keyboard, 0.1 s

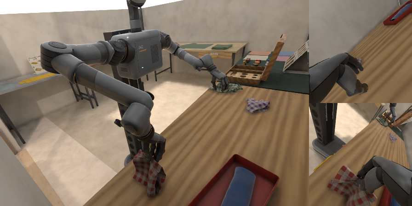R -65 467 430, -16 97 -21, 61 26 75, 0, tips 17 38 122, 24 53 125, 6 52 125, -13 48 121. L 402 465 989, 8 99 -12, -61 14 78, 40, tips 16 -18 123, 26 -75 125, 6 -75 124, -15 -75 121. Base. Camera 1379, -5 47 88, 99 11 0

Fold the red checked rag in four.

R> d6 f4 w6 k1 j1
